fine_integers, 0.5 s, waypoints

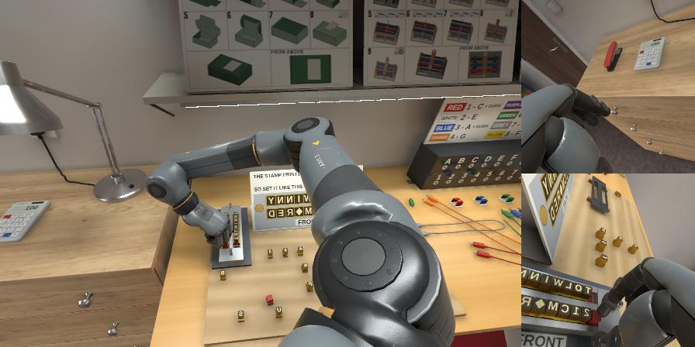R 457 -313 944, 0 0 -100, -94 -35 0, 7, tips 17 30 123, 25 63 125, 6 43 75, -13 40 67. L 569 208 1182, 0 0 -100, -100 0 0, 96, tips 17 13 122, 29 -106 123, 6 -107 125, -18 -107 121. Base. Head -51 38. Camera 105 -68 1492, 50 -61 -61, -78 -63 0
45679,-31272,94411,25756,-17962,78,665,1685,3017,12321,2497,6331,12528,560,4333,7474,-1310,4019,6665,56926,20827,118237,22197,-22225,-23,9600,1685,1264,12196,2906,-10597,12349,560,-10688,12460,-1799,-10703,12099,0,0,0,-8882,6556

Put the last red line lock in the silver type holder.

45437,-31223,95277,25607,-18185,72,909,1685,2817,12421,2497,6432,12528,560,4335,7486,-1331,4015,6589,56912,20842,118247,22198,-22226,-13,9600,1684,1262,12196,2906,-10596,12349,560,-10688,12460,-1799,-10703,12098,-4,0,-3,-8856,6556
